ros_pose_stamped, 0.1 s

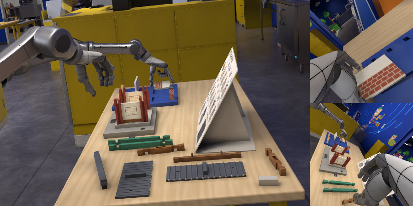R 556 -308 240, 16 23 -96, 55 79 28, 40, tips 14 23 134, 25 79 135, 6 79 136, -11 80 131. L 770 617 13, 5 -1 -100, -100 4 -5, 66, tips 9 5 134, 16 -108 136, 7 -47 80, -11 -44 71. Base. Camera 724 -1599 536, 0 96 -27, 99 -3 -11
right_pose: {position: {x: 0.5559, y: -0.3076, z: 0.2400}, orientation: {x: 0.297, y: 0.945, z: 0.133, w: 0.042}}
right_gripper: {position: 0.0398}
right_thumb: {thumb_x: 0.0140, thumb_y: 0.0227, thumb_z: 0.1340}
right_index: {index_x: 0.0247, index_y: 0.0789, index_z: 0.1351}
right_middle: {middle_x: 0.0065, middle_y: 0.0786, middle_z: 0.1355}
right_ring: {ring_x: -0.0113, ring_y: 0.0796, ring_z: 0.1314}
left_pose: {position: {x: 0.7695, y: 0.6167, z: 0.0133}, orientation: {x: -0.694, y: 0.720, z: -0.021, w: 0.017}}
left_gripper: {position: 0.0665}
left_thumb: {thumb_x: 0.0094, thumb_y: 0.0053, thumb_z: 0.1341}
left_index: {index_x: 0.0163, index_y: -0.1079, index_z: 0.1356}
left_middle: {middle_x: 0.0069, middle_y: -0.0470, middle_z: 0.0803}
left_ring: {ring_x: -0.0111, ring_y: -0.0436, ring_z: 0.0714}
base: {forward: 0.0000, left: 0.0000, turn_left: 0.000}

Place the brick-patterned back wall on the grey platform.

right_pose: {position: {x: 0.5559, y: -0.3077, z: 0.2399}, orientation: {x: 0.297, y: 0.945, z: 0.133, w: 0.042}}
right_gripper: {position: 0.0396}
right_thumb: {thumb_x: 0.0141, thumb_y: 0.0231, thumb_z: 0.1346}
right_index: {index_x: 0.0248, index_y: 0.0791, index_z: 0.1351}
right_middle: {middle_x: 0.0065, middle_y: 0.0791, middle_z: 0.1356}
right_ring: {ring_x: -0.0113, ring_y: 0.0798, ring_z: 0.1314}
left_pose: {position: {x: 0.7698, y: 0.6174, z: 0.0087}, orientation: {x: -0.694, y: 0.720, z: -0.021, w: 0.017}}
left_gripper: {position: 0.0661}
left_thumb: {thumb_x: 0.0097, thumb_y: 0.0045, thumb_z: 0.1341}
left_index: {index_x: 0.0163, index_y: -0.1079, index_z: 0.1359}
left_middle: {middle_x: 0.0068, middle_y: -0.0469, middle_z: 0.0796}
left_ring: {ring_x: -0.0111, ring_y: -0.0441, ring_z: 0.0712}
base: {forward: -0.0002, left: -0.0001, turn_left: 0.000}
